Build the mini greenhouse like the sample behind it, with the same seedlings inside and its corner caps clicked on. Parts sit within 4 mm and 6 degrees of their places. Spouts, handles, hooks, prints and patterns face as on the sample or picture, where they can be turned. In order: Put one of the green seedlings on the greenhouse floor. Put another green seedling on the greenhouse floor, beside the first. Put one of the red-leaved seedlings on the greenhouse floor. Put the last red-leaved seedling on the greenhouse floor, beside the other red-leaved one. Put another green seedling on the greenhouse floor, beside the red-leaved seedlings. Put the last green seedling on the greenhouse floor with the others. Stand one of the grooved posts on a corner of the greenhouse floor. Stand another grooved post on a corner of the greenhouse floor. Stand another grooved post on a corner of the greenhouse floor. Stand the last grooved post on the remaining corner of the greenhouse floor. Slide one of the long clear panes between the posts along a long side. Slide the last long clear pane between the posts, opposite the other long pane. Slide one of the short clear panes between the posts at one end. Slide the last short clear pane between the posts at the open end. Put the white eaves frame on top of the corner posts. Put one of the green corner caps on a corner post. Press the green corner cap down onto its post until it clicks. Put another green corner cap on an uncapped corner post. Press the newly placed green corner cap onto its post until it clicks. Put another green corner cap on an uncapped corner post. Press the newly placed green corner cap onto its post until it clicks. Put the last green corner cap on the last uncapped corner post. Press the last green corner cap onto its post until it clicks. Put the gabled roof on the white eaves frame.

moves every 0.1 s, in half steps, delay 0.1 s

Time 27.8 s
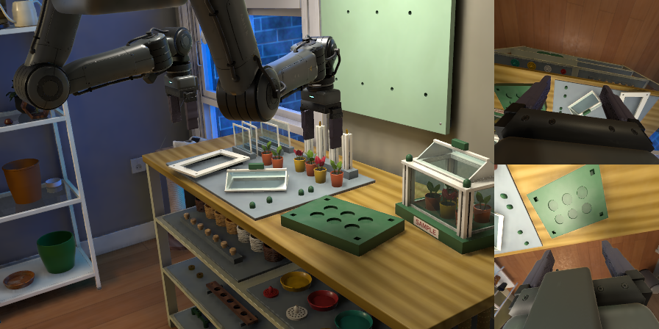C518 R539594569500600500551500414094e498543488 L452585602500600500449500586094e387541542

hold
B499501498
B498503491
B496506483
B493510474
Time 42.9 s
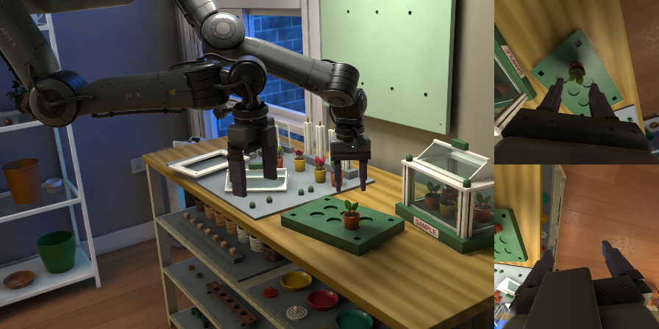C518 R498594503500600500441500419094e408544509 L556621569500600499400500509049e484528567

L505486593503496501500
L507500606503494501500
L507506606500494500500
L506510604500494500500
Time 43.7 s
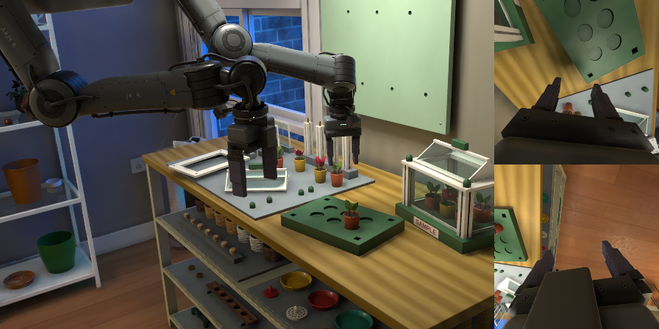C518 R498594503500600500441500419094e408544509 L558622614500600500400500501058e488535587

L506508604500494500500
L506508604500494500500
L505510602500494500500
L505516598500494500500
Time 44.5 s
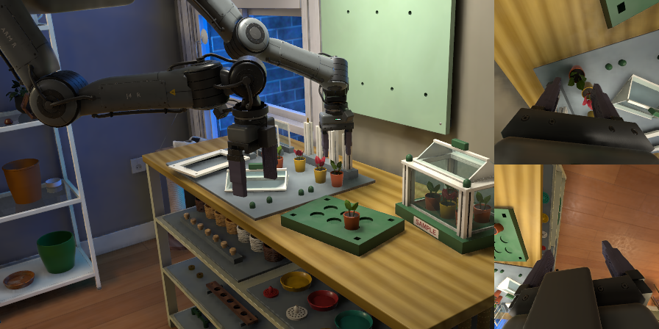C518 R498594503500600500441500419094e408544509 L560631650499600499400499494058e498533611

hold
L502500499
hold
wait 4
Le477516502
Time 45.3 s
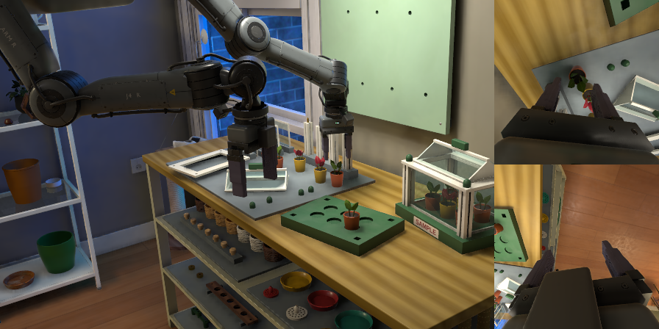C518 R498594503500600500441500419094e408544509 L560632650500600500400500494058e498533611

Le461528508
L496502500500500500500e461526510
Le462522514
Le464520518
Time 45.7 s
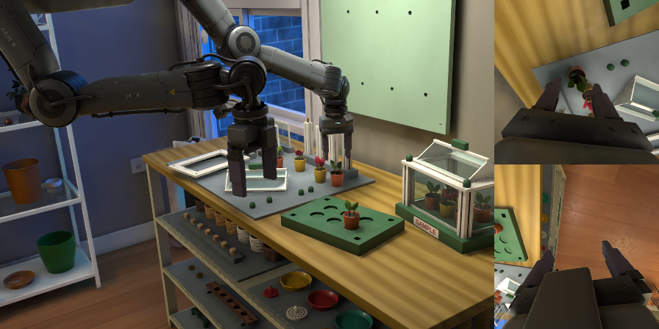C518 R498594503500600500441500419094e408543509 L560631650500600500400500494058e490538614

Le468518520
Le470516521
Le476512523
Le483508520
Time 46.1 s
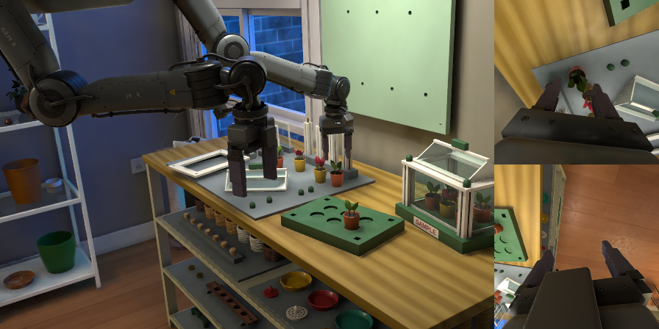C518 R498594503500600500441500419094e408543509 L560632650500600500400500494058e483542618

hold
hold
hold
hold
L500512500500508500500
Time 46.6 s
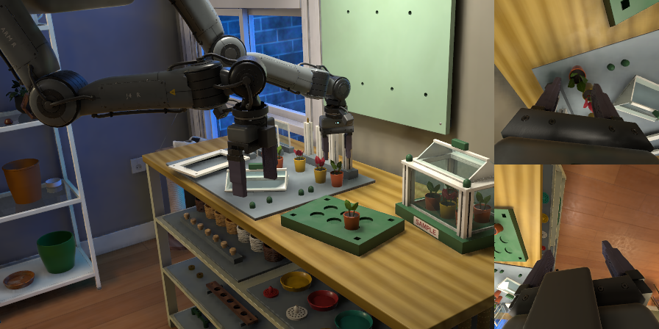C518 R498594503500600500441500419094e408543509 L560632650500600500400500494058e482542619

L499524498500516500500
L500534500500522500500
L500542500502526499500
L500544500502524499500
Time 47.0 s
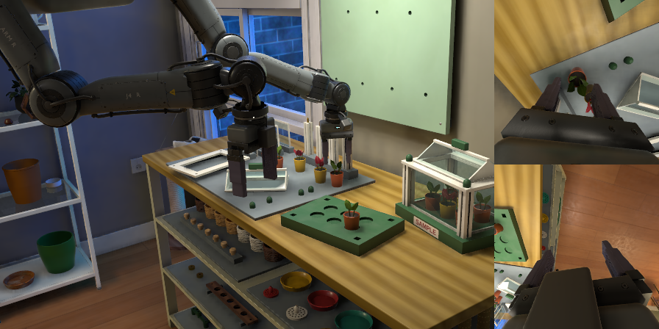C518 R498594503500600500441500419094e408543509 L560638650500600500400500507058e486540622

L499544498500516500500
L502536499499508498500
L504528500
L500520500500500500500e561446528
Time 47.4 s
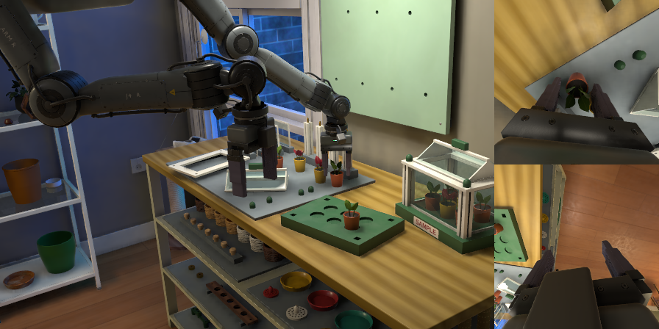C518 R498594503500600500441500419094e408544509 L560647650500600500402500518058e496533627

L498508501e538464519
L496502502e512490505
hold
L500500500500500500478
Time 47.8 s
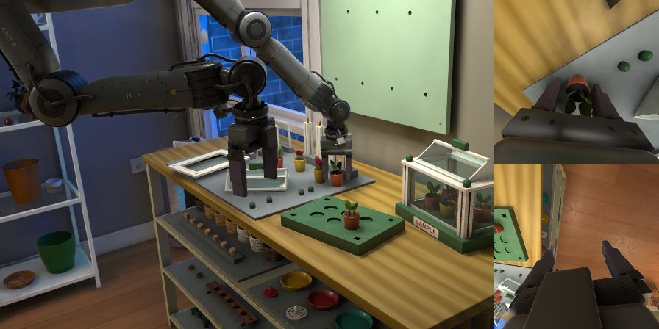C518 R498594503500600500441500419094e408543509 L560649650500600500402500518058e500528629

hold
hold
hold
hold
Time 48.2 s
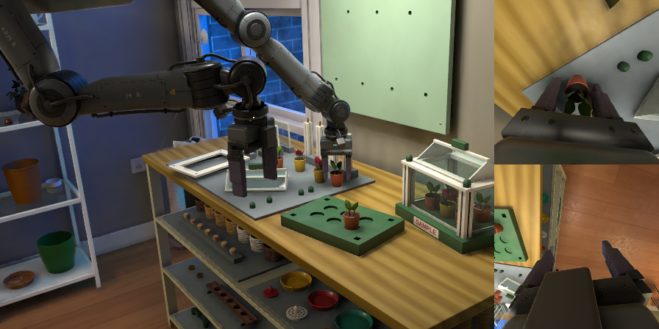C518 R498594503500600500441500419094e408543509 L560649650500600500402500518046e500528629

hold
hold
hold
L503490501
L502476499
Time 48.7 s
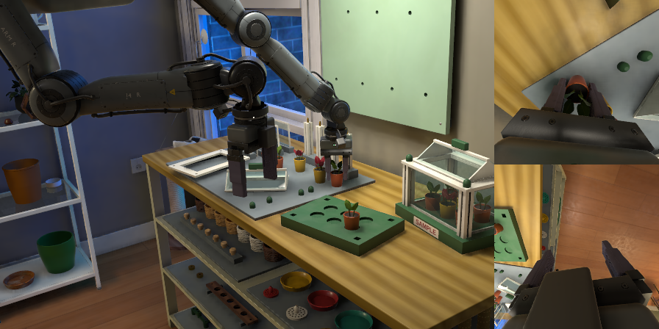C518 R498594503500600500441500419094e408543509 L560648650500600500402500518041e497531628

L495472498e437548484
L497472499e457530494
L503452501e456528488
L501424497
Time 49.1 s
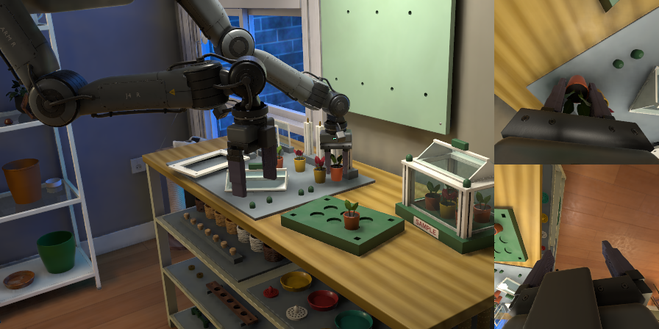C518 R498594503500600500441500419094e408543509 L560641650500600501402500517041e485540624

L499416489
L500426473
L505444446498498501500
L507466419
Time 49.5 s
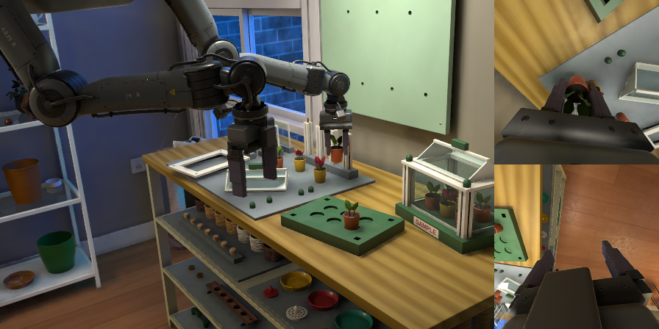C518 R498594503500600500441500419094e408543509 L560624646501600500401501517041e476545619

L510482402500498500500
L510490397500496500500
L508494398
L509494400500498500500
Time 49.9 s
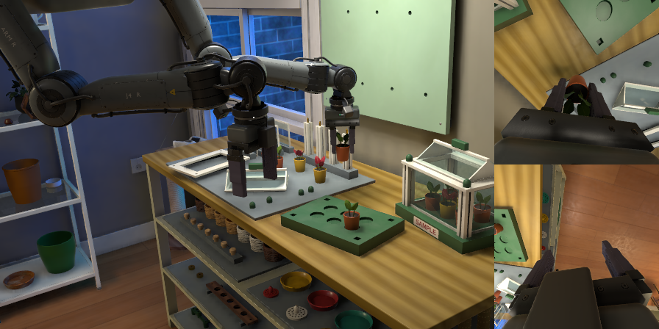C518 R498594503500600500441500419094e408543509 L562620624501600500401500515041e474546612

L508494398500498500500
L509494400500498500500
L507496401498496501500
L507496401
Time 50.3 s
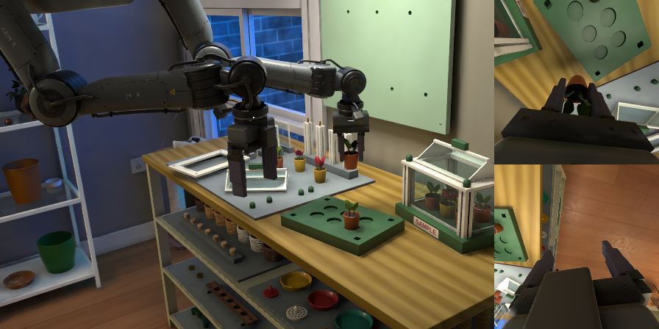C518 R498594503500600500441500419094e408543509 L564619602500600500401500513041e476545605

L509494400500498500500
L509494400500498500500
L507494414500498500500
L504496436500498500500
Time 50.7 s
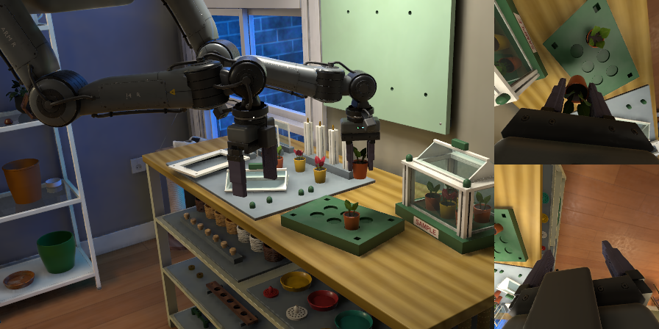C518 R498594503500600500441500419094e408543509 L566618580500600500401500511041e481542597

L502498463
L502498486
hold
hold
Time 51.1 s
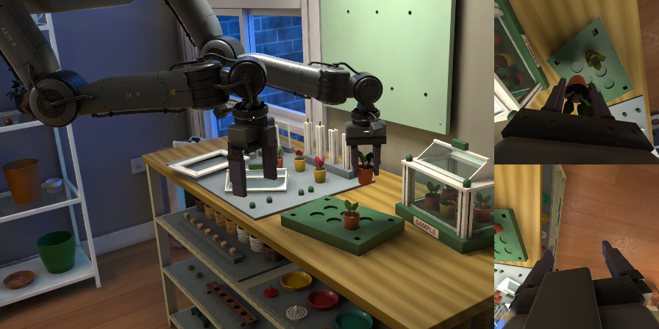C518 R498594503500600500441500419094e408543509 L566617573500600500401500510041e482541594

hold
R500504500 L500504500e499508507
R500518500e500518500 L500518500e499520507
R500534500e500532500 L499534503e499534503
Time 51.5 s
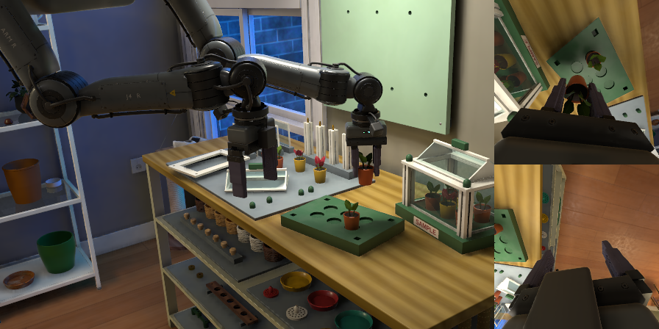C518 R498595503500600500441500419094e408545509 L566619573500600500401500510041e482543595

R500546500e500540500 L498546501e499540498
R500550500e500542500 L500550500e501540497
R500546500e500542500 L502546499e502540499
R500542500e500542500 L503542501e500540500
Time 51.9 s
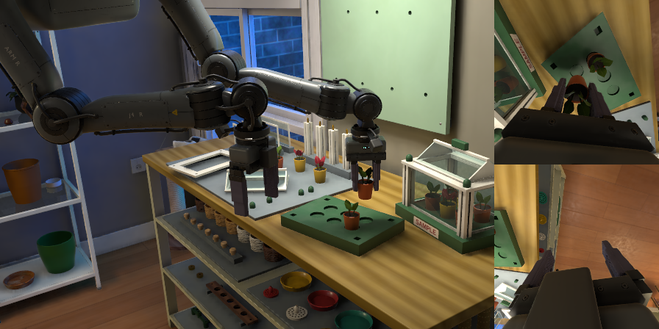C518 R498606503500600500441500419094e408554509 L566630573500600500401500510041e482552595

R500538500e500540500 L500538500e498542501
R500540500e500540500 L500538500e498540501
R500534500e500540500 L500534500e498540501
R500522500e500534500 L500522500e496536502
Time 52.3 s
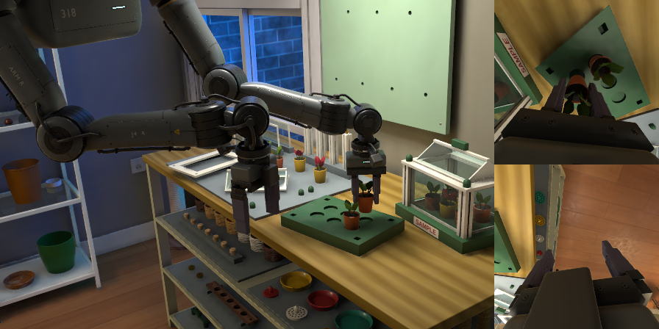C518 R498615503500600500441500419094e408563509 L566639573500600500401500510041e482561595

hold
L500500500
hold
hold
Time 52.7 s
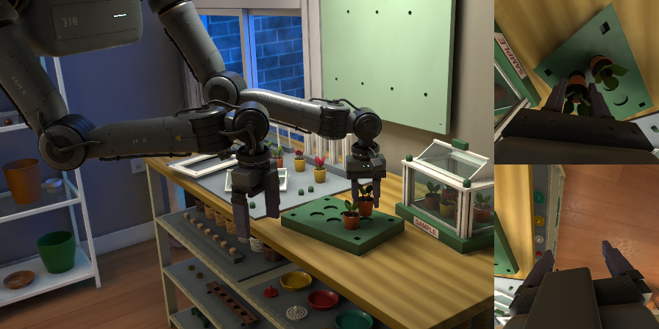C518 R498616503500600500441500419094e408565509 L566639573500600500401500510041e482563595

hold
R500500500
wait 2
L499512498
L499524498
L499526498
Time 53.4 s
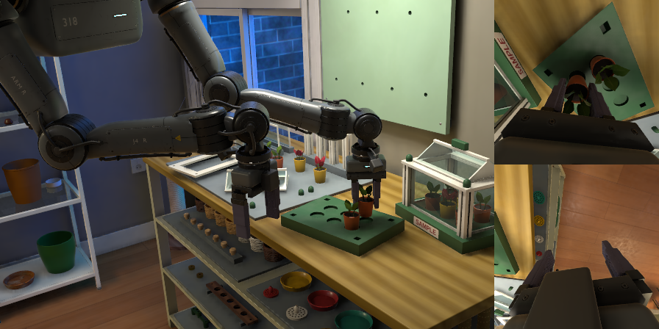C518 R498616503500600500441500419094e408565509 L566641573500600500401500510041e483563594

L500520500
L500510500
hold
hold
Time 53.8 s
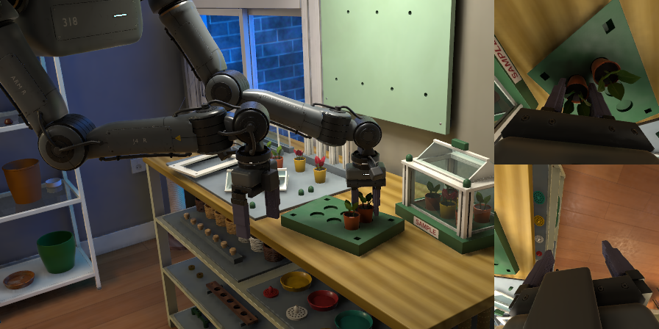C518 R498616503500600500441500419094e408565509 L566645573500600500401500510041e483562594

L500500500500500500510
L500502500500500500508
hold
hold
hold
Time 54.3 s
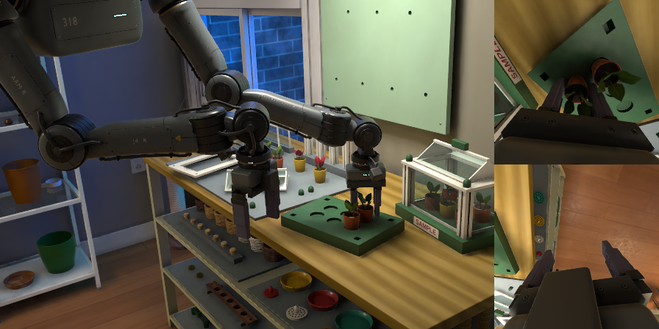C518 R498616503500600500441500419094e408565509 L566645573500600500401500510049e483562594

hold
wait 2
L500470500
L500438500
L500416500
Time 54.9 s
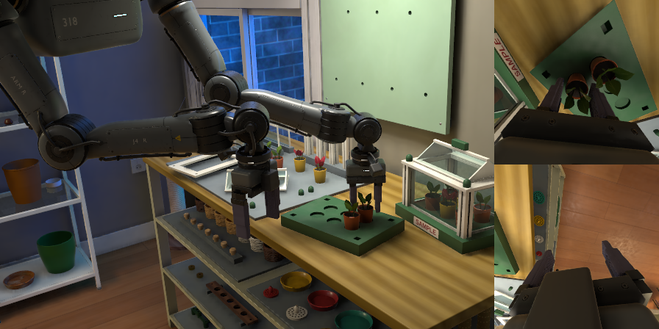C518 R498616503500600500441500419094e408565509 L566638573500600500401500510049e481563595

L500408504
L497420521
L491442546500504500509
L483468575500506500500
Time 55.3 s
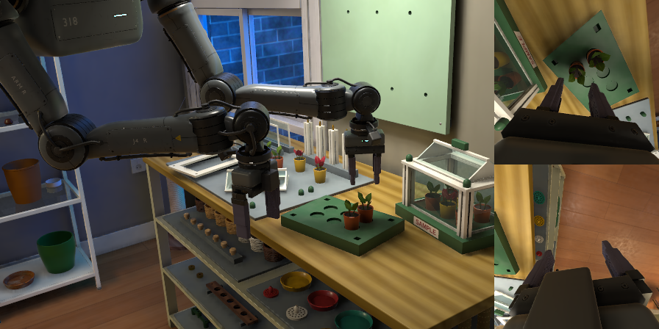C518 R498616503500600500441500419094e408565509 L565621578501600500401501512049e478566601

L480490596501508502500
L480502605501508502500
L480506605500508500500
L479508604500508500500
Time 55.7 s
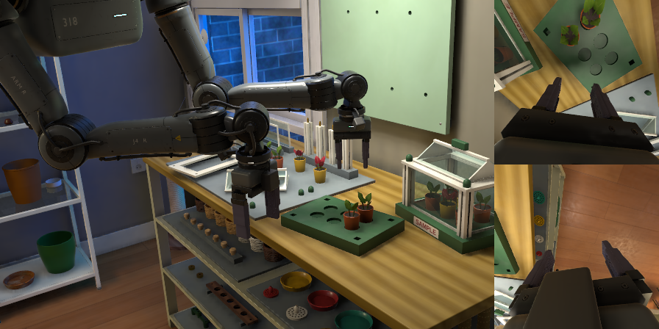C518 R498616503500600500441500419094e408565509 L561620600500600500402501518058e471569609

L479510604500508500500
L480510605500510500500
L480508605503508501500
L479508604503508501500
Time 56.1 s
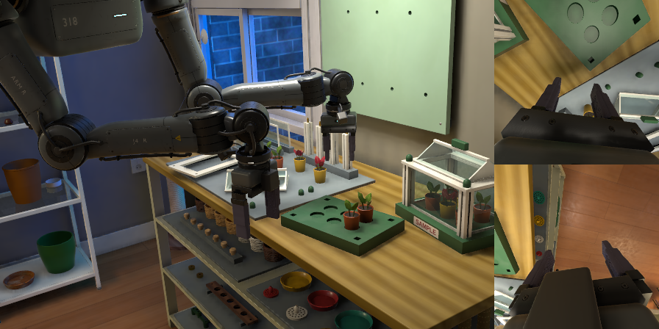C518 R498616503500600500441500419094e408565509 L556622623500600500403500524058e466570614

L479508604500508500500
L478508604500508500500
L479508604500508500500
L482514600500508500500
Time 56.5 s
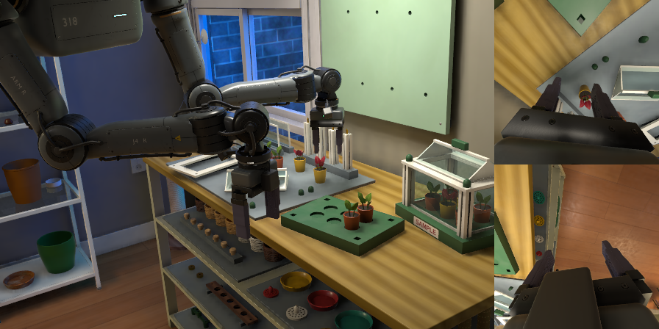C518 R498616503500600500441500419094e408565509 L551624647500600499405500530058e465570618

L484522590502508499500
L487532560
L493538530
L497524508
